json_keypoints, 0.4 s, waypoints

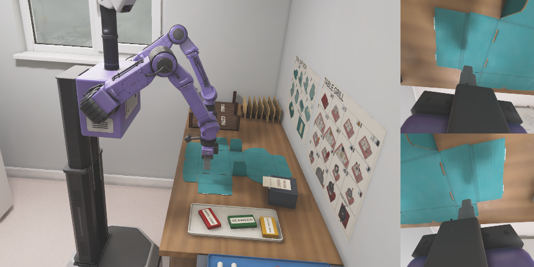R 481 -79 78, 3 10 -99, 4 -99 -10, 0. L 465 286 78, 3 -9 -100, 4 -100 9, 0. Base. Camera 497 -1323 835, -4 90 -43, 100 7 6
{"right": {"points": [477.9, -90.9, 197.1, 480.6, -69.3, 78.6, 481.4, -89.2, 76.7]}, "left": {"points": [461.6, 296.6, 197.8, 465.5, 276.0, 79.2, 464.7, 295.9, 77.4]}, "base": [0.0, 0.0, 0.000]}

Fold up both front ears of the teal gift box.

{"right": {"points": [417.3, -118.6, 167.7, 417.2, -107.9, 47.7, 418.0, -128.0, 47.6]}, "left": {"points": [398.4, 319.7, 168.3, 398.9, 309.1, 48.4, 398.1, 329.3, 48.3]}, "base": [-0.1, 0.0, 0.000]}
